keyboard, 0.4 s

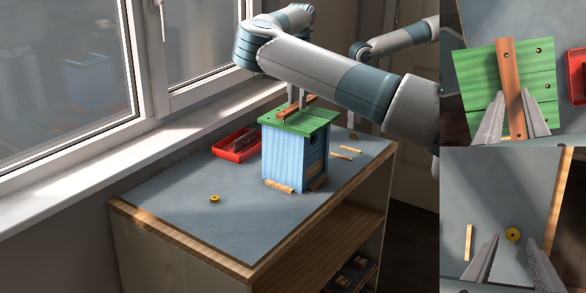R 464 735 1590, 0 100 0, 65 0 76, 47. L 210 546 1333, 0 100 0, -76 0 64, 27. Base. Camera 816, -2 45 89, 100 4 0

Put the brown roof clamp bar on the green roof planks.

L> f10 x10
